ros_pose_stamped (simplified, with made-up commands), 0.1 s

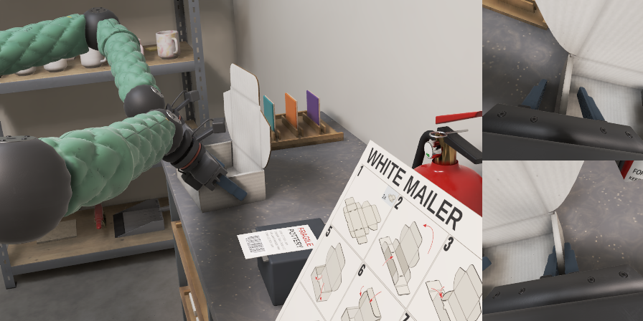R 784 -142 828, 68 10 -72, 14 -99 -1, 9. L 765 56 827, 67 8 -74, 13 -99 1, 60. Base. Camera 602 -1273 1331, 16 92 -36, 98 -19 -7
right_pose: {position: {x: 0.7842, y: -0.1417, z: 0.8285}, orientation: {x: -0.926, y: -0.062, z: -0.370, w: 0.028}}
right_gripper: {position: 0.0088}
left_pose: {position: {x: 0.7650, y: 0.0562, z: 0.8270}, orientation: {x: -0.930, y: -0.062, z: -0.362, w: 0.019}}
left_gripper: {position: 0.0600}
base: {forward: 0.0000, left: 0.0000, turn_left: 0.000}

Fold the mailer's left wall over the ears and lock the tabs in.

right_pose: {position: {x: 0.7864, y: -0.1416, z: 0.8238}, orientation: {x: -0.923, y: -0.063, z: -0.378, w: 0.030}}
right_gripper: {position: 0.0000}
left_pose: {position: {x: 0.7650, y: 0.0557, z: 0.8327}, orientation: {x: -0.931, y: -0.065, z: -0.358, w: 0.024}}
base: {forward: -0.0001, left: 0.0000, turn_left: 0.000}
